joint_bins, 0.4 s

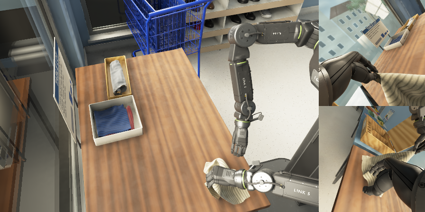R joints 98 13 -147 106 -6 -18 110, 425 -3 902, 1 2 -100, 42 91 2, 40, tips 13 13 104, 18 65 106, 3 65 105, -11 66 102, -23 68 91. L joints 75 47 -99 89 34 -12 49, 637 144 1013, 35 -24 -91, -74 52 -42, 0, tips 11 -32 105, 20 -40 105, 2 -40 106, -11 -38 102, -24 -40 92. Torso joints 840. Base. Camera 902 542 1906, -14 -66 -74, -97 25 -3

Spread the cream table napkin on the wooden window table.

128 128 128 128 128 128 128 125 128 128 128 128 128 128 128 128 128 128 128 128 128 128 128 119 117 142 129 118 113 132 0 128 128 128 128 128 128 128 128 128 128 128 128 128 128 128 128 128 150 128
